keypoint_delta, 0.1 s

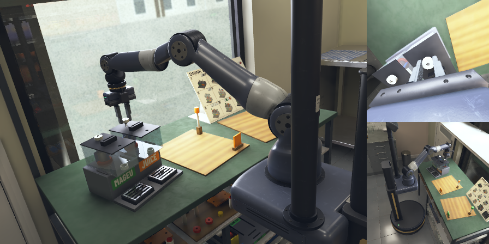R -284 387 1091, 0 100 0, 79 0 61, 27. Base. Camera 620, -5 37 93, 99 13 0

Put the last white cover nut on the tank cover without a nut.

R500509500521500516479500484 B500500500
